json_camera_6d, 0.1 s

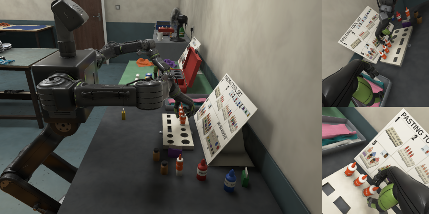R 112 40 1132, -4 90 44, 97 -8 25, 39, tips 15 20 125, 24 73 125, 7 74 126, -10 40 66, -22 39 59. L 1 -145 1309, -1 90 44, -79 -28 55, 43, tips 15 -17 124, 23 -76 126, 7 -76 126, -10 -40 66, -21 -39 60. Base. Camera 620, 2 -90 -44
{"right": {"position": [0.112, 0.040, 1.132], "rotation": [-0.258, -0.435, 0.863, 0.965, -0.083, 0.247], "gripper": 0.039, "thumb": [0.015, 0.020, 0.125], "index": [0.024, 0.073, 0.125], "middle": [0.007, 0.074, 0.126], "ring": [-0.010, 0.040, 0.066], "little": [-0.022, 0.039, 0.059]}, "left": {"position": [0.001, -0.145, 1.309], "rotation": [-0.614, 0.343, -0.711, -0.789, -0.277, 0.548], "gripper": 0.043, "thumb": [0.015, -0.017, 0.124], "index": [0.023, -0.076, 0.126], "middle": [0.007, -0.076, 0.126], "ring": [-0.010, -0.040, 0.066], "little": [-0.021, -0.039, 0.060]}, "base": [0.000, 0.000, 0.000]}

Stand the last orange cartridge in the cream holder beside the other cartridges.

{"right": {"position": [0.111, 0.011, 1.113], "rotation": [-0.258, -0.435, 0.863, 0.965, -0.082, 0.247], "gripper": 0.043, "thumb": [0.015, 0.018, 0.124], "index": [0.024, 0.076, 0.125], "middle": [0.007, 0.076, 0.126], "ring": [-0.010, 0.040, 0.066], "little": [-0.021, 0.039, 0.060]}, "left": {"position": [0.001, -0.145, 1.309], "rotation": [-0.614, 0.343, -0.710, -0.789, -0.277, 0.549], "gripper": 0.044, "thumb": [0.015, -0.017, 0.124], "index": [0.023, -0.076, 0.126], "middle": [0.007, -0.076, 0.126], "ring": [-0.010, -0.040, 0.066], "little": [-0.021, -0.039, 0.060]}, "base": [0.000, 0.000, 0.000]}
